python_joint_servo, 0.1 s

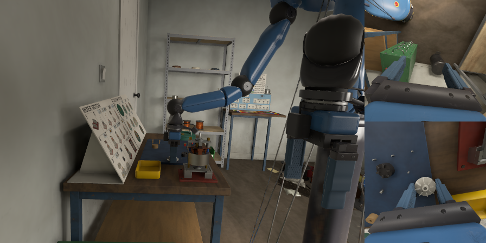R joints -11 22 56 0 -77 12, 541 -122 25, 0 0 -100, 2 100 0, 51. L joints 48 9 106 0 -115 -48, 346 510 201, 0 0 -100, 0 100 0, 94. Torso joints 833. Base. Camera 589 849 350, -8 -98 -16, -100 7 6
right.servo_j([-0.199, 0.379, 0.972, 0.002, -1.349, 0.216])
right.gripper.move(0.051)
left.servo_j([0.837, 0.155, 1.849, -0.001, -2.003, -0.838])
left.gripper.move(0.094)
torso.move(0.833)
base.move(0.000, 0.000, 0.000)

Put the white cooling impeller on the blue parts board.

right.servo_j([-0.200, 0.378, 0.969, 0.002, -1.345, 0.217])
right.gripper.move(0.065)
